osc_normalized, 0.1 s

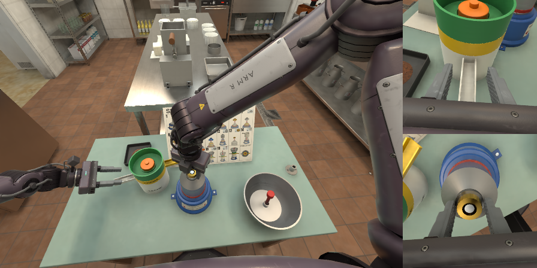R 400 4 211, 0 0 -100, -50 -87 0, 41. L 454 299 129, 22 -84 -50, -97 -25 0, 48. Base. Camera 134 -4 718, 66 -6 -75, -9 -100 0

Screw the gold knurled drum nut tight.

[0.000, 0.000, 0.000, 0.000, 0.002, 0.113, 0.62, 0.000, 0.000, 0.000, 0.000, 0.000, 0.000, 0.13, 0.000, 0.000, 0.000]
